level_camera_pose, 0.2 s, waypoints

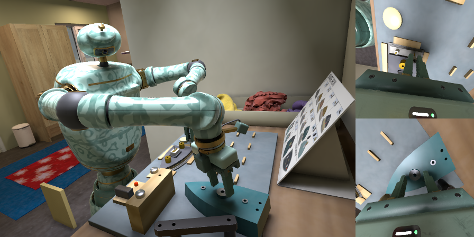R 67 336 437, 14 99 9, 53 0 -85, 44. L 7 353 789, -1 100 0, 88 1 -47, 10. Base. Camera 1226, -4 31 95, 99 13 0
R517584359514599509553500415044 L502588447499600500588501453010 B500500500

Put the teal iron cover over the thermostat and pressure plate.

R517587359514599509553500415020 L502593447500600500588500453008
